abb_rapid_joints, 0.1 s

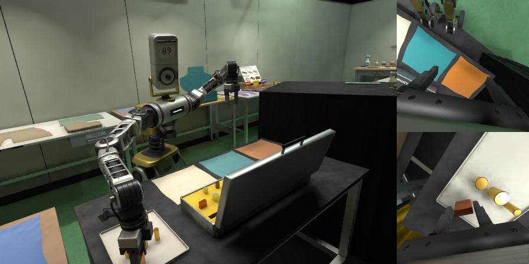R joints 74 67 -73 42 84 -87 -57, 429 -632 37, 0 0 -100, -51 86 0, 48. L joints 154 67 -119 121 126 -105 52, 299 280 282, 0 0 -100, 0 100 0, 110. Torso joints 358. Base. Camera 855 -955 557, -52 80 -31, 85 53 -6
T_ROB_R: MoveAbsJ [74.3,67.1,-72.8,42.0,84.0,-87.5,-56.6], vmax, fine, tool0;
T_ROB_R: g_MoveTo 47.7;
T_ROB_L: MoveAbsJ [153.8,66.7,-119.2,120.8,125.5,-104.5,52.4], vmax, fine, tool0;
T_ROB_L: g_MoveTo 110.0;
Set_torso [357.8];
Set_base [0.0,0.0,0.0];

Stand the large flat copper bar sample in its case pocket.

T_ROB_R: g_MoveTo 30.6;
